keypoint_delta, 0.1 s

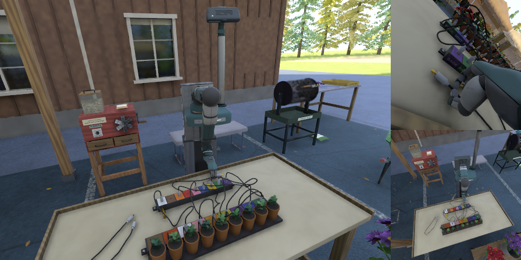R 73 708 978, -3 100 -8, 19 -7 -98, 0, tips 18 35 106, 20 50 108, 7 44 66. Base. Camera 712, -2 37 93, 100 5 0

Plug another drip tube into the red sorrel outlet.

R535502505520499511521500511t500504498i500493496m500501499 B500500500
